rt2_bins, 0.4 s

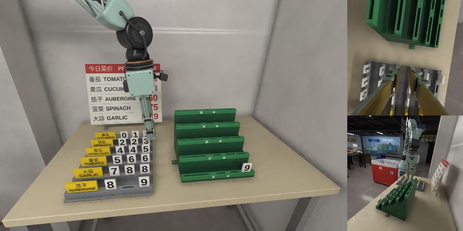R 768 351 128, 10 0 -99, 0 -100 0, 22. Base. Camera 783 -219 456, 11 90 -41, 99 -12 1

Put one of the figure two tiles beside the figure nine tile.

0 64 171 120 128 128 128 223 128 128 128
